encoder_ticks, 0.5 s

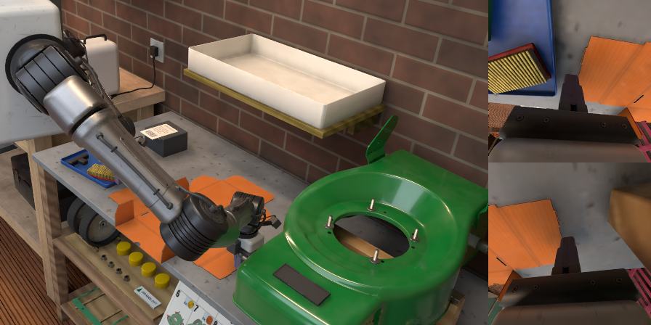R joints 34 46 -67 86 54 -68 27, 452 -315 34, 0 0 -100, 22 -97 0, 0. L joints 52 44 -107 107 45 -61 92, 332 210 33, 0 0 -100, 22 -98 0, 0. Torso joints 512. Base. Camera -203 -1199 960, 51 71 -49, 83 -55 8
2438,2572,1281,3029,2657,1273,2351,0,2638,2553,825,3269,2564,1357,3099,0,512,0,0,2048

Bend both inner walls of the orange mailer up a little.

2429,2552,1278,2988,2650,1296,2337,0,2620,2535,827,3228,2559,1377,3089,0,512,0,0,2048
